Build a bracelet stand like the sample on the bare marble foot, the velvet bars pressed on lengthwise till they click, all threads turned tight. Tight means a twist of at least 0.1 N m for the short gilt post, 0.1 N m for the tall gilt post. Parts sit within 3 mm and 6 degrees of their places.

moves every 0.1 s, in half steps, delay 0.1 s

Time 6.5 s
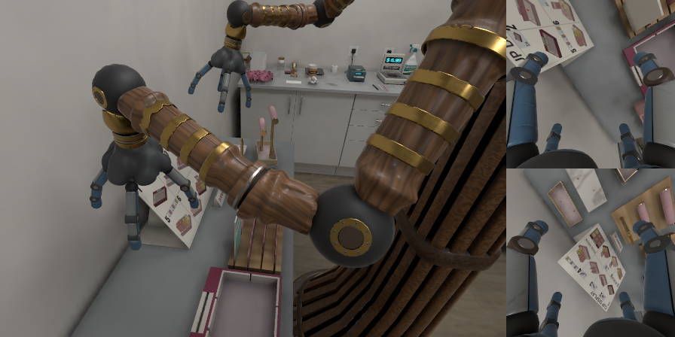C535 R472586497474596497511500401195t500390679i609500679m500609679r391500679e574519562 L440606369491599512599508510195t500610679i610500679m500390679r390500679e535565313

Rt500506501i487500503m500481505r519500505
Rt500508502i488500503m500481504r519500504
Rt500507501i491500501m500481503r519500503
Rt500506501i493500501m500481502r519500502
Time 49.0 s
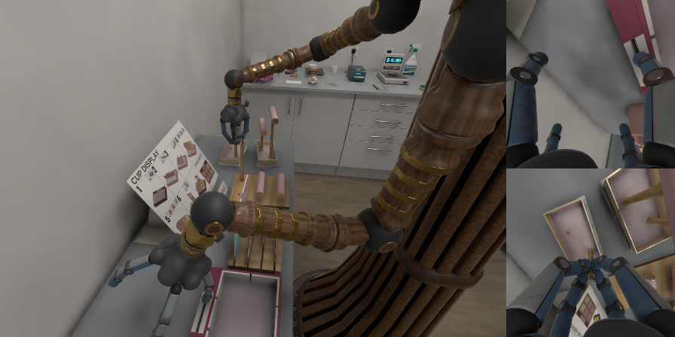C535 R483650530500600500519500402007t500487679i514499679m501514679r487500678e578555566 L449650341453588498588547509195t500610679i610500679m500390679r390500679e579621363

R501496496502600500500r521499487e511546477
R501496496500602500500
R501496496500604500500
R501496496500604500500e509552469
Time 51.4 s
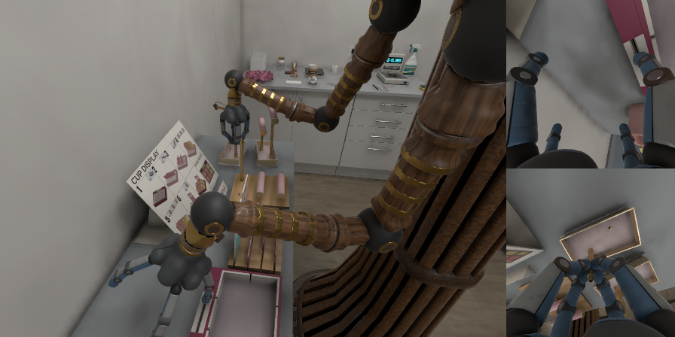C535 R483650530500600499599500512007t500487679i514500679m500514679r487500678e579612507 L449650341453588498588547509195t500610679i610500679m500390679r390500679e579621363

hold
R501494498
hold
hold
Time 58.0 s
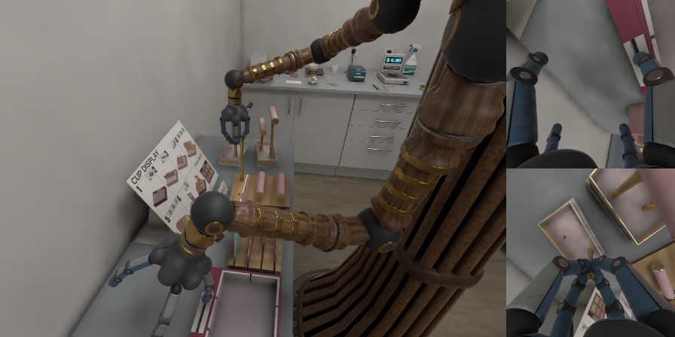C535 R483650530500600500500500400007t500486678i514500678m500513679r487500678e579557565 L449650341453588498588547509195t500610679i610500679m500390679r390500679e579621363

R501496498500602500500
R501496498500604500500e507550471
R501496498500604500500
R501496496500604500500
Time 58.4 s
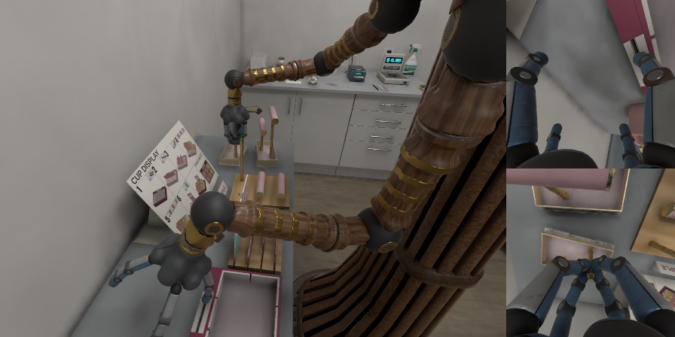C535 R483650530500600500429500430007t500486678i514500678m500513679r487500678e583569559 L449650341453588498588547509195t500610679i610500679m500390679r390500679e579621363

R501496496502602500500
R501496496502602500500e503550460
R501496496500604500500
R501496496500604500500e501552454
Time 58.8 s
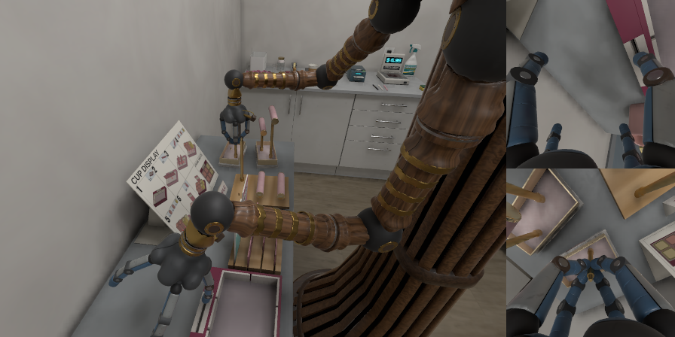C535 R483650530500600500400500502007t500486678i514499678m500513679r487500678e585582550 L449650341453588498588547509195t500610679i610500679m500390679r390500679e579621363

R501496496500604500500i479501487m499478485
R501496496502602500500
R501496496502602500500e493544446
R501496496502604501500
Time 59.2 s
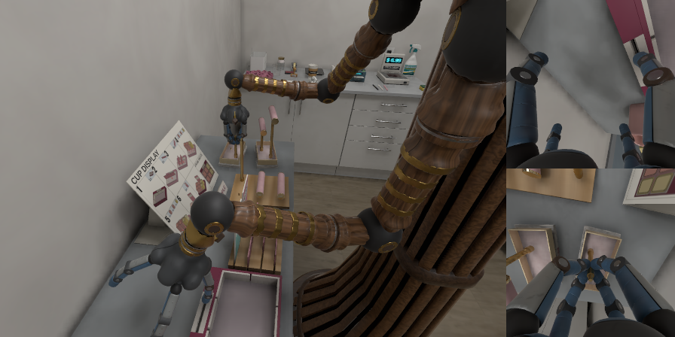C535 R483650530500600499432501573007t500486678i514500678m500513679r487500678e586594539 L449650341453588498588547509195t500610679i610500679m500390679r390500679e579621363

R501496496502604501500e490540443
R501494496500602500500
R499494496500602500500e483534447
R499496496502602500500
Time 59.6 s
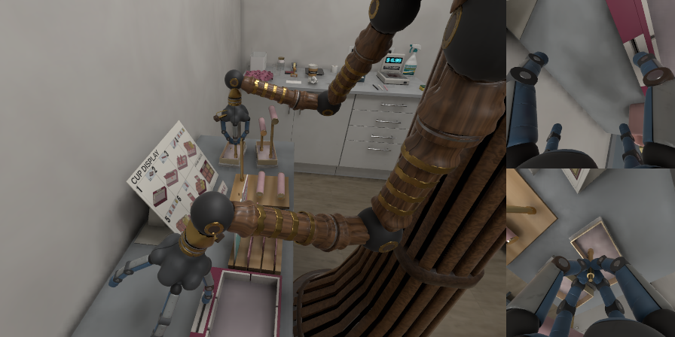C535 R483650530500600499505501600007t500487678i514500678m500513679r487500678e584603526 L449650341453588498588547509195t500610679i610500679m500390679r390500679e579621363

R501494496502602500500e484526450
R501494496502604501500
R499496496502604500500e484516459
R499494496502602500500
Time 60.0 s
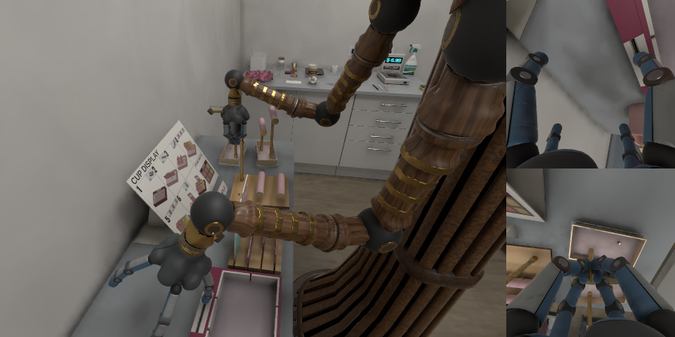C535 R483650530500600499576501565007t500487678i513500678m500513679r487500678e582610513 L449650341453588498588547509195t500610679i610500679m500390679r390500679e579621363

R499494496502600500500e484512467
R501494498502568500500
hold
hold
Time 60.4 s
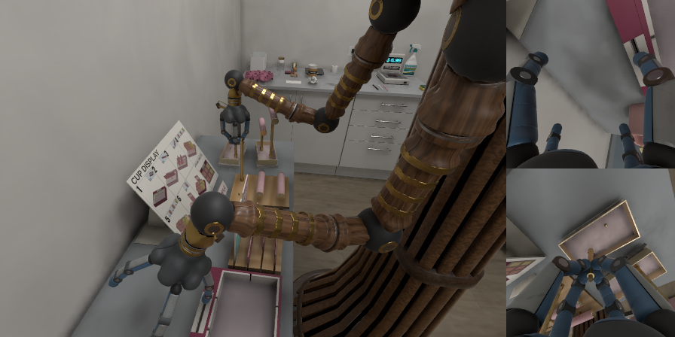C535 R483650530500600499600500502007t500487678i514500678m500513679r487500678e579612506 L449650341453588498588547509195t500610679i610500679m500390679r390500679e579621363

R501494498500500502500
hold
R501494498500498500500t500509495i487500493m499486492r513499493
R500494498502496500500t500502499i498500499m500498499r502500499
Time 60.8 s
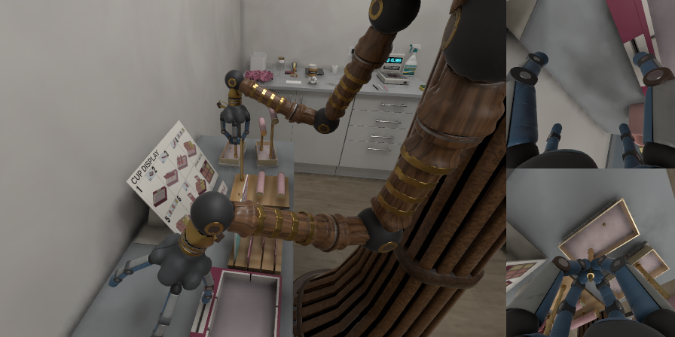C535 R483650530500600500600500501007t500487678i514500678m500513679r487500678e579613506 L449650341453588498588547509195t500610679i610500679m500390679r390500679e579621363

R500494498502492500500t500499500i501500500m500501500r499500500
R501496498500486500500t500498500i501500500m500501500r499500500
R501498498500472500500t500498499i501499499m500501499r499500499
R501498498500446500500t500498499i502499499m500501499r498500499e506490525
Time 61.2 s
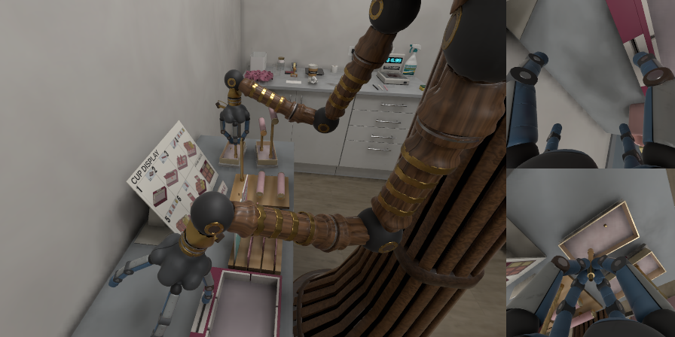C535 R483650530500600500600500507011t500485679i516500679m499516680r485501679e579612506 L449650341453588498588547509195t500610679i610500679m500390679r390500679e579621363

R501498498500422500500t500497500i504499499m500503499r496500499
R501498498500408500500m500503499e510484541
R501496498498400500500i502500500
R504496499498396500500e513474552
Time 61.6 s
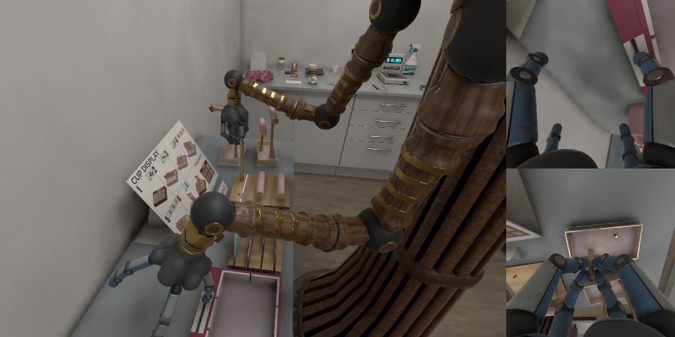C535 R482650529500600501581500559017t500482678i519499678m499518678r482501678e581610513 L449650341453588498588547509195t500610679i610500679m500390679r390500679e579621363

R504498499500396500500t500499501i500500501m501501501r499500501
R504498499500396500500i501500501e510468557
R501498498498396500500
R501496498498396500500t500499500e505458563
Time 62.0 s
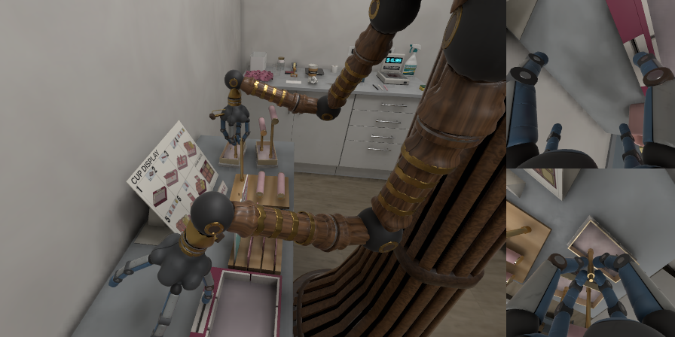C535 R483650529500600501514499599020t500481679i520500679m500520679r480501679e584604524 L450650341453588498588547509195t500610679i610500679m500390679r390500679e579621363

R501496498500396500500
R502496500500398500500e501450562
R501498498498398499500
R502498500498396499500e495446557
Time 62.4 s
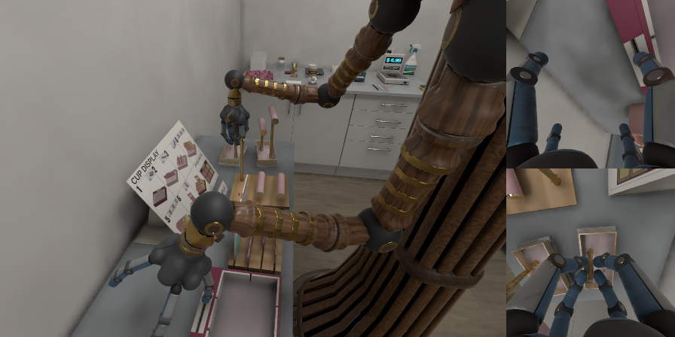C535 R483650529500600501438499579021t500480679i520500679m500520679r480501679e586595537 L449650341453588498588547509195t500610679i610500679m500390679r390500679e579621363

R501496498498396500500
R501496498500396500500e494444551
R501496498500396500500
R502496500498396500500
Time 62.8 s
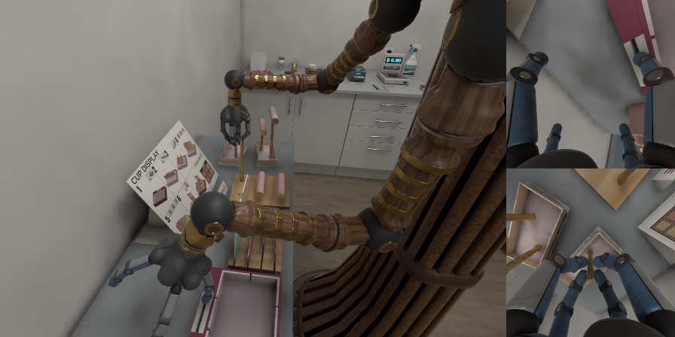C535 R483650529500600501400500510021t500480679i520500679m500520679r480501679e585583549 L449650341453588498588547509195t500610679i610500679m500390679r390500679e579621363

R502496500498396500500e487442540
R501496498500396500500
R500496498500398500500
R501498498498400500500
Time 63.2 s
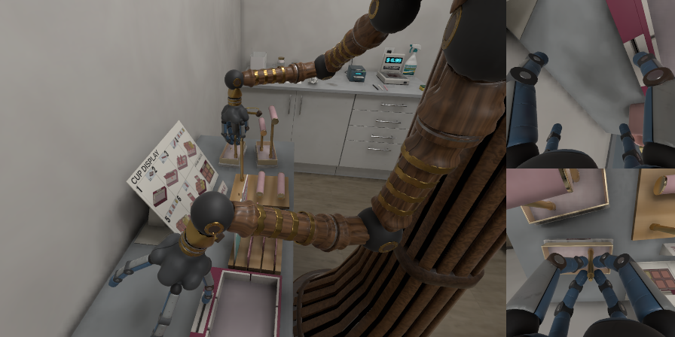C535 R483650530500600501424500435021t500480679i520500679m500520679r480501679e583570558 L449650341453588498588547509195t500610679i610500679m500390679r390500679e579621363

R501498498498400500500e482446527
R501496498500402500500
R501496498500402500500
R501496498500400500500
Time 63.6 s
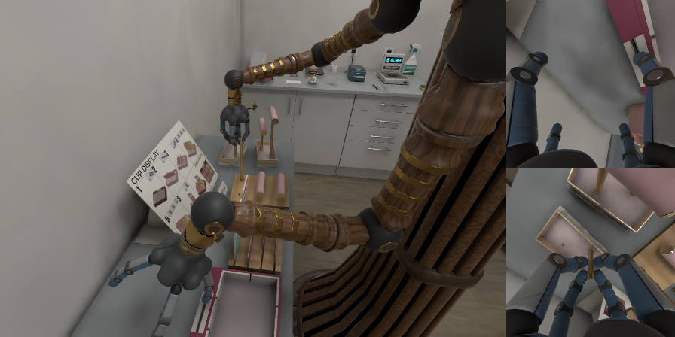C535 R483650530500600500491500400021t500480679i520500679m500520679r480501679e579558564 L449650341453588498588547509195t500610679i610500679m500390679r390500679e579621363

R502496500500402500500
R503498497500402500500e479454513
R501498498500406500500
R501496498500440500500
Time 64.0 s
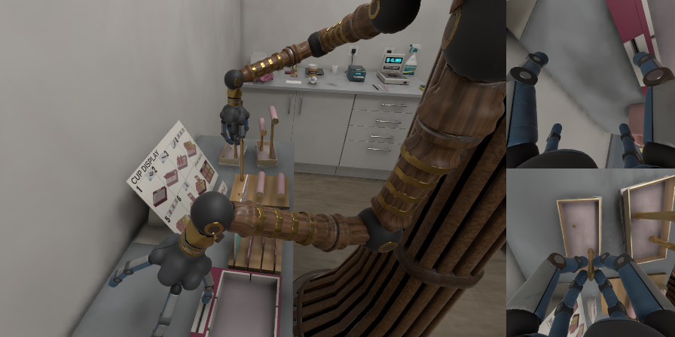C535 R483650529500600500563500422021t500480679i520500679m500520679r480501679e574548568 L449650341453588498588547509195t500610679i610500679m500390679r390500679e579621363

R501496498500478500500
hold
hold
Rt500503500i498500500m500497500r502499500
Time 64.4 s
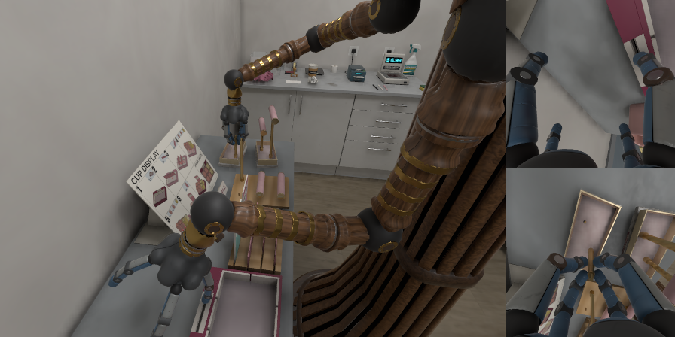C535 R483650529500600500582500442021t500480679i520500679m500520679r480501679e573544569 L449650341453588498588547509195t500610679i610500679m500390679r390500679e579621363

R501498498500502500500t500506500i495500500m500494500r505499500
R501498498500504500500
Rt500506500i495500500m500494500r505500500
R501498498500504502500t500506500i494500500m500496499r505500500
R501498498500508502500t500501500i499500500m500499499r505500500
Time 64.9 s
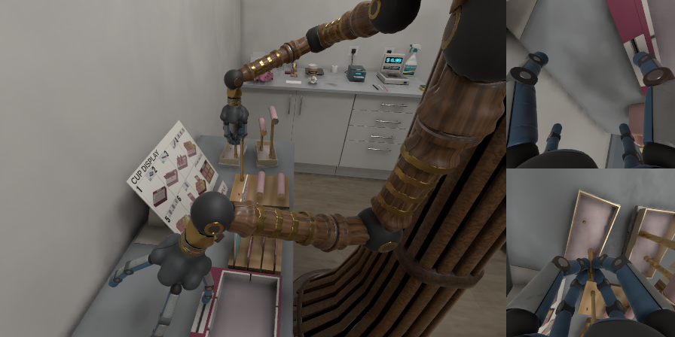C535 R482650530500600500581500441010t500485680i516500679m500515680r485500679e573545568 L449650341453588498588547509195t500610679i610500679m500390679r390500679e579621363

R503500497500514500500t500503498i497500498m500495498r502500499
R503500497500524500500t500509495i489500493m500487493r509500494
R501500498500546500500t500515492i480501489m500479489r517500489
R501498498500570500500t500518489i476501485m499475484r522500485
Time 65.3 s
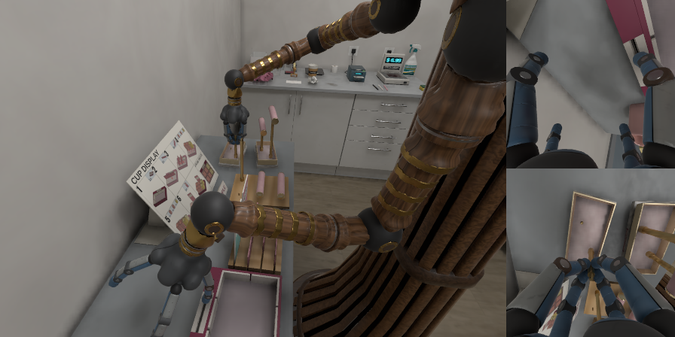C535 R482650529500600500573501432008t500486680i515499679m501514680r487500679e574546568 L449650341453588498588547509195t500610679i610500679m500390679r390500679e579621363

R503498497500588500500r521500487e512536489
R503498497500596500500
R503496497500598500500
R501496496500598500500t500517490m500476485
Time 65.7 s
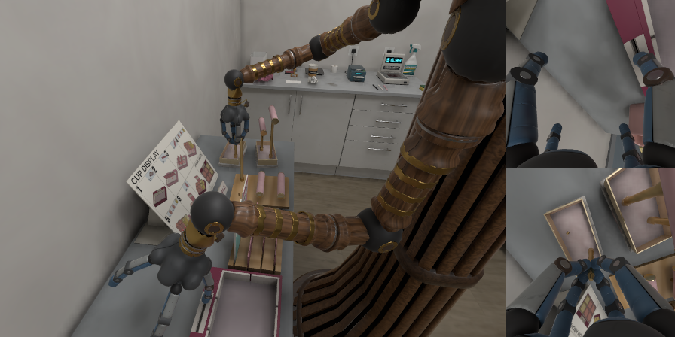C535 R482650530500600500519500402006t500487679i514499679m500514680r487500678e577554566 L449650341453588498588547509195t500610679i610500679m500390679r390500679e579621363

R501498496500598500500
R503496495500600500500e510548475
R501496496500602500500
R501498496500604500500
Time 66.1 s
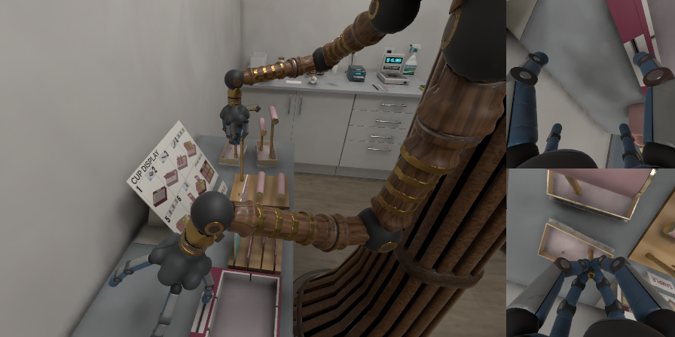C535 R483650530500600500446500416007t500487679i514499679m500514680r487500679e581566561 L449650341453588498588547509195t500610679i610500679m500390679r390500679e579621363

R501496496500604500500e508554465
R501496496500602500500
R501496496500602500500
R501496496502602501500e504552456
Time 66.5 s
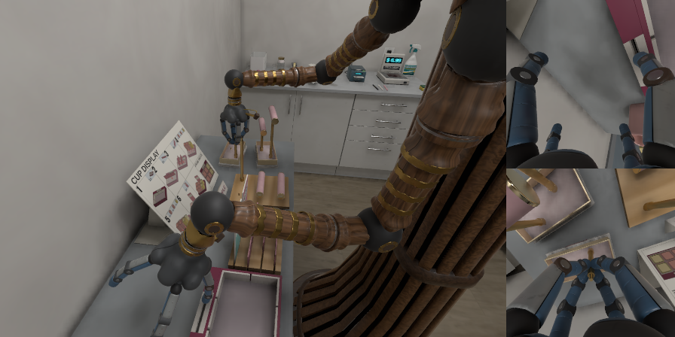C535 R483650530500600499402500480007t500487679i514499679m500514680r487500678e584578553 L450650341453588498588547509195t500610679i610500679m500390679r390500679e579621363

R501496496502602501500i478502486r521499486
R499496496500600500500e497550453
R499496496500568500500
R499496496502526500500
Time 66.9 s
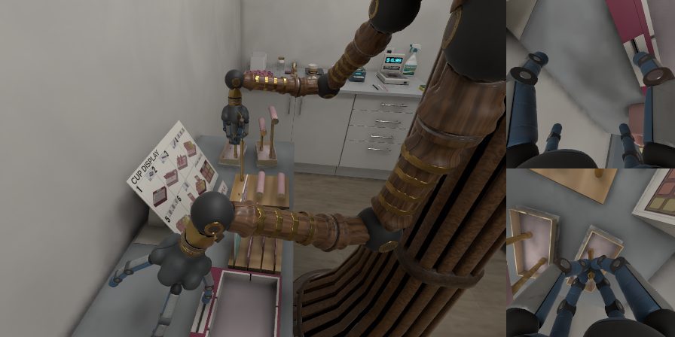C535 R483650530500600500417500555007t500487679i514499679m500514680r488500678e586589543 L450650341453588498588547509195t500610679i610500679m500390679r390500679e579621363

hold
hold
R501496498500508502500t500520488i474502483m499472482r524498484
R501496498500516502500t500524484i467502477m499465475r531498478
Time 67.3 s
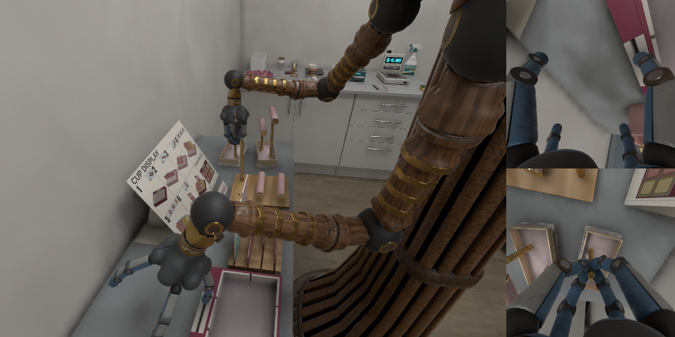C535 R483650530500600500424500564006t500487679i514499679m501514680r488500678e585591541 L449650341453588498588547509195t500610679i610500679m500390679r390500679e579621363

R501496498500518500500t500525483i466502476m499464474r532498477
R501496498500518500500t500523485i469502479m499467477r529498480
R501496498500518500500t500525483i466502475m499464473r531498476
R501496498500518500500
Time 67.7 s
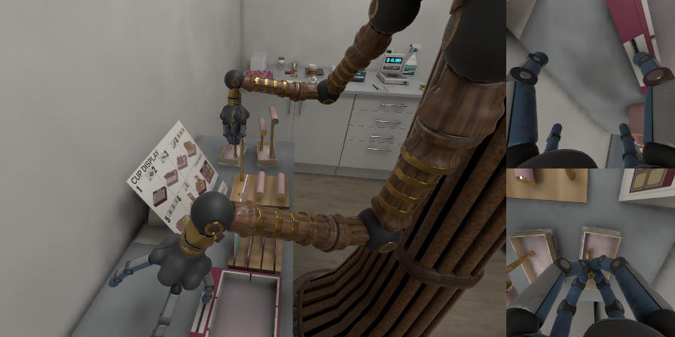C535 R483650529500600500432500574006t500488679i514499679m501513680r488500678e586593539 L449650341453588498588547509195t500610679i610500679m500390679r390500679e579621363

R501496498500518500500m499464474r531498477
R501496498500520500500
R501496498502520500500e495502495
R501496498502518500500
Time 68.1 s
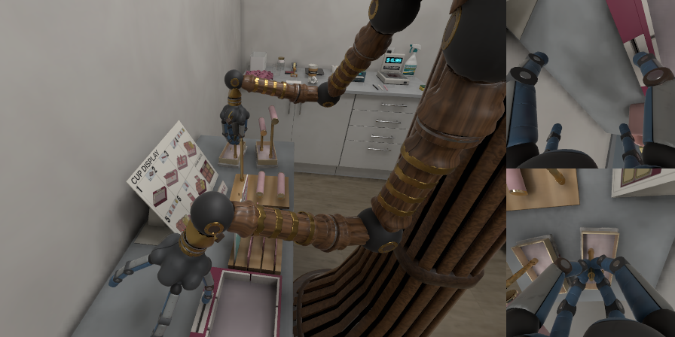C535 R482650529500600499444500583006t500488679i514499679m501513680r488500678e586596536 L449650341453588498588547509195t500610679i610500679m500390679r390500679e579621363

R502496500500518500500
R502496500500518500500i466505475
R501496498500518500500
R501496498500520500500t501525483m496464474r530496478
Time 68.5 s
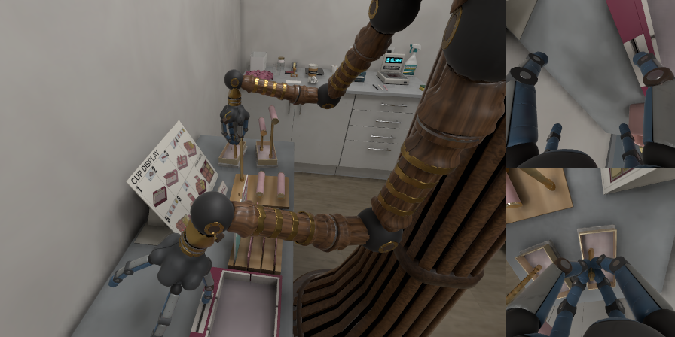C535 R482650529500600500456500590006t500488679i514498679m502513679r489501678e585597535 L449650341453588498588547509195t500610679i610500679m500390679r390500679e579621363

R501496498502520500500
R501496498502518500500
R503496497500518502500
R504496499500520500500t501525483i466507475m495464474r530494478
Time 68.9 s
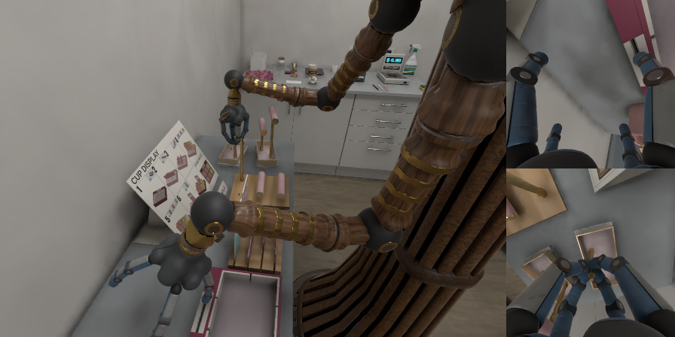C535 R482650529500600500469500595006t500488679i514497679m503513679r489502678e585599532 L449650341453588498588547509195t500610679i610500679m500390679r390500679e579621363

R502496500500520500500e493502498
R501496498500518500500
R501496498502518500500t501525483i466508475m493464474r530493478
R501496498502520500500
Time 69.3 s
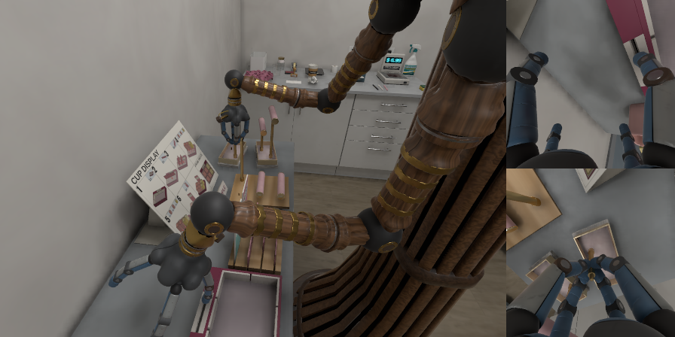C535 R482650529500600500483500598006t500488679i514497679m503513679r489502678e585600530 L449650341453588498588547509195t500610679i610500679m500390679r390500679e579621363

R501496498500520500500t501525483i465509475
R503496497500520500500t501525483r529492478
R504496499500520500500t502525483m492464473
R504496499500518500500t502525483i465510474
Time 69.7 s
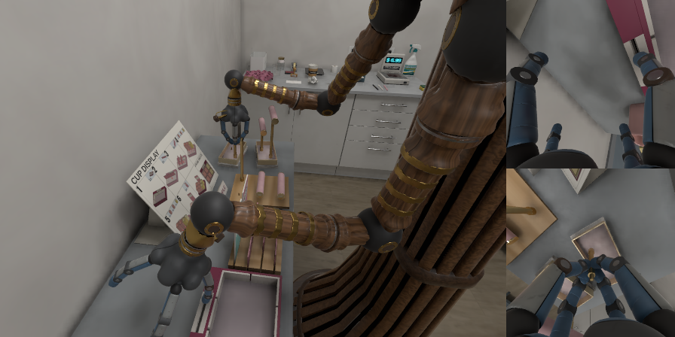C535 R482650529500600500497500600006t500488679i514497679m503513679r489502678e585602527 L449650341453588498588547509195t500610679i610500679m500390679r390500679e579621363

R503496497500518500500t502525483r529491478
R501496498502518500500t502525483m491464473
R501496498502512500500t502525483i465511474
Rt502525483r529490478
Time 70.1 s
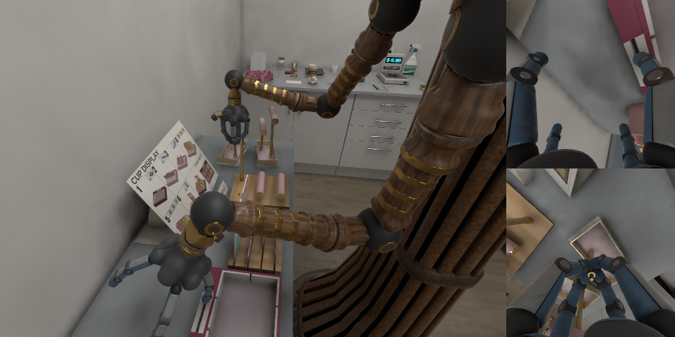C535 R482650529500600500510500599006t500488679i514497679m503513679r489502678e584604525 L449650341453588498588547509195t500610679i610500679m500390679r390500679e579621363

R502496500500502500500t502525483m490464473
Rt502525483i465512474
Rt502519488i472504481m496472481r523496485
Rt501507497i490504495m497490495r508497496
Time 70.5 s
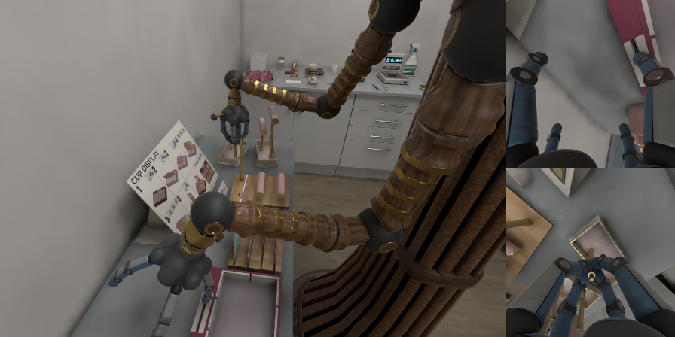C535 R482650529500600500512500599006t500488679i514498679m503513679r489502678e584604524 L449650341453588498588547509195t500610679i610500679m500390679r390500679e579621363

R503496497t500499500i501500500m500501500r499500500
R503496497500502500500t500499500r499500500
Rt500499499i501501499m499501499r498500499
R501498498t500498499i501501499m499502499r498500499
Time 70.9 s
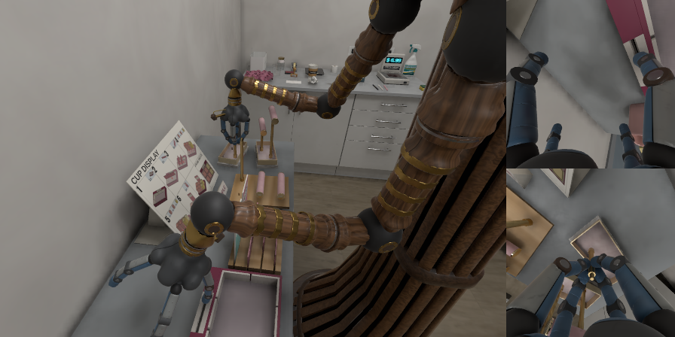C535 R483650530500600500513500599010t500486680i517497680m504515680r487502678e584604524 L449650341453588498588547509195t500610679i610500679m500390679r390500679e579621363

R501494498t500494499i504501499m498505499r494499500e496492509
R501470498t500489499i511502499m497511499r488499501e492486516
R501444498t500486500i515502500m498514500r484498501e490474535
R502436493t500484500i517502500m498517500r481499501e491460556
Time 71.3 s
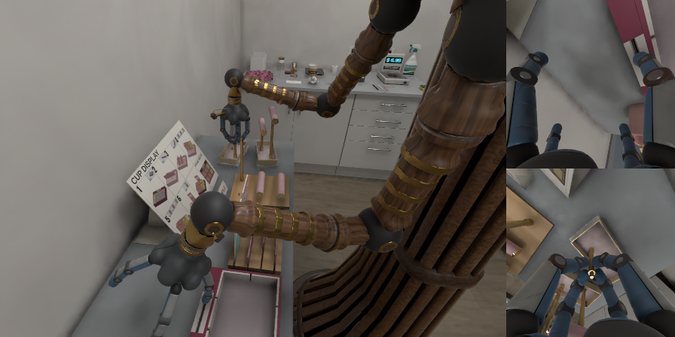C535 R482647530500600500513500599021t500479679i521498678m502520679r481501678e584603526 L449650341453588498588547509195t500610679i610500679m500390679r390500679e579621363

R505434488t500485501i516501501m499516501r483499501e493448565
R513424476t500490500i510501500m499511500e495438571
R521414460e494430578
R532416445498496500500i501500500e498426575
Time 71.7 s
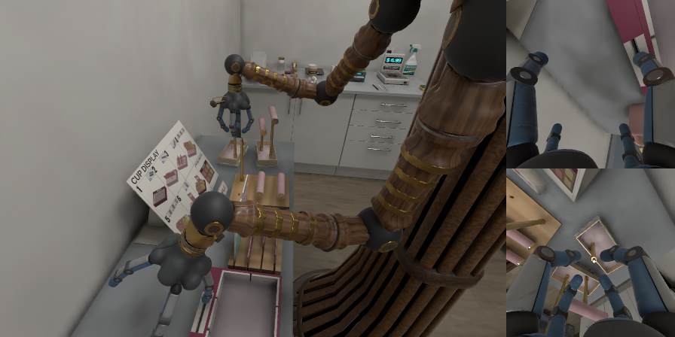C535 R483632527499600501513499599058t500461679i540500679m500539679r462500679e583592539 L449650341453588498588547509195t500610679i610500679m500390679r390500679e579620363

R543424432498490500500e503422569
R555444423499482502500e514420565
R562466417499476504500e519418561
R569492413499472506500e522418556
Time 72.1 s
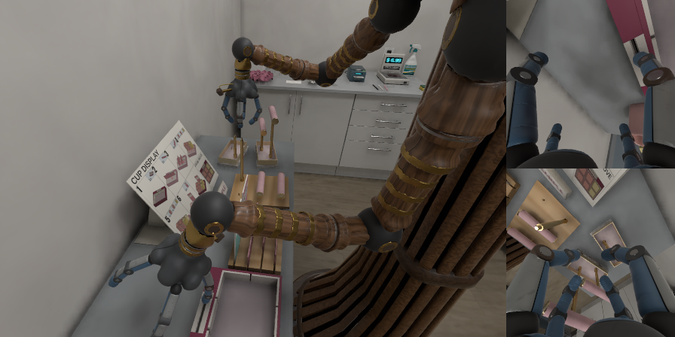C535 R492617513497600502505498600061t500460679i541500679m500541679r460500679e585576555 L449650341453588498588547509195t500610679i610500679m500390679r390500679e579621363

R572514414499468506500e521422551
R573532418499466506500e523460525
R570544423500466508500e528498504
R568554426502466508500
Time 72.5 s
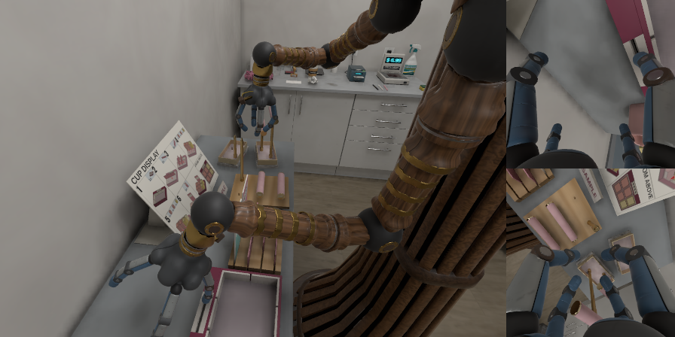C535 R507619496491600503482496598062t500460679i541500679m500541679r459500679e589561564 L450650341453588498588547509195t500610679i610500679m500390679r390500679e579621363

R566560432502466508500
R563564437504466507500
R561568440506466507500
R558574443506470507500e502512493
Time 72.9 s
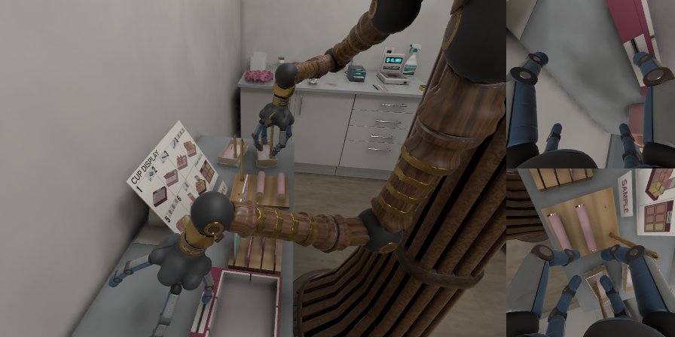C535 R521633481484599502458491590062t500460679i541500679m500541679r459500679e595565563 L450650341453588498588547509195t500610679i610500679m500390679r390500679e579621363

R555574447504472507500e498510492
R545564456503478505500
R533548467503484503500
R520524483
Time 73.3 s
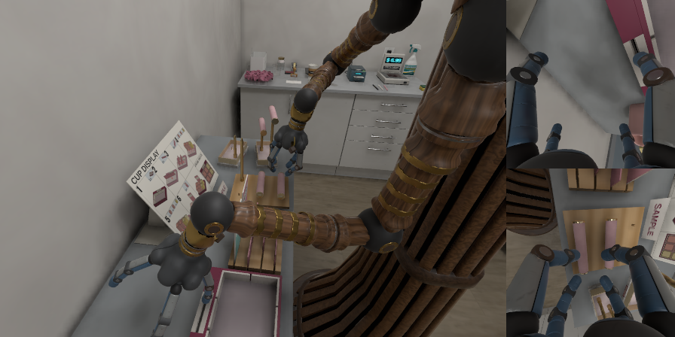C535 R533649471478597503441484579062t500460679i541500679m500541679r459500679e594569561 L450650341453588498588547509195t500610679i610500679m500390679r390500679e579621363

hold
hold
hold
R500500498
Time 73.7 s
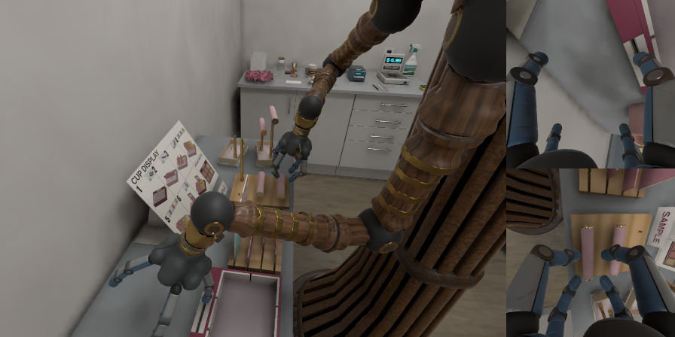C535 R535652469477597502438484577062t500460679i541500679m500541679r459500679e594570560 L449650341453588498588547509195t500610679i610500679m500390679r390500679e579621363

hold
R501506498
R502520500500498500500
R500530502
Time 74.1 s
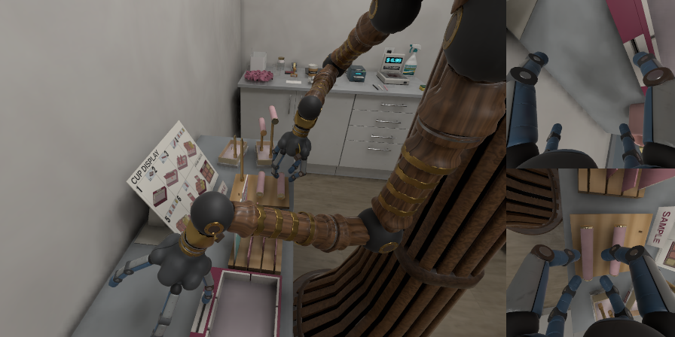C535 R535653469477597502438484577062t500460679i541500679m500541679r459500679e594570560 L449650341453588498588547509195t500610679i610500679m500390679r390500679e579621363

R500530500
R500530498
R498532499
R498532499
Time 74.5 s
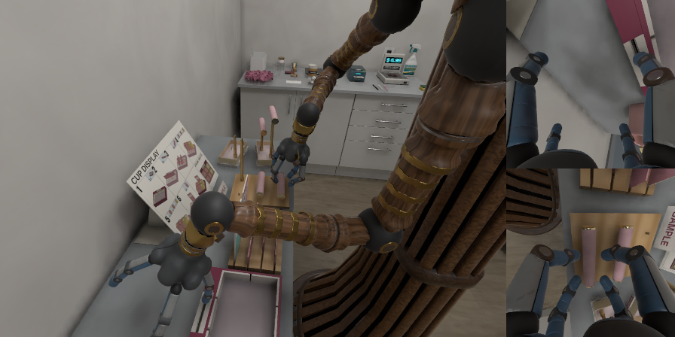C535 R534660469477597502437484576062t500460679i541500679m500541679r459500679e595571559 L450650341453588498588547509195t500610679i610500679m500390679r390500679e579621363

R498530499
R500522498
hold
hold
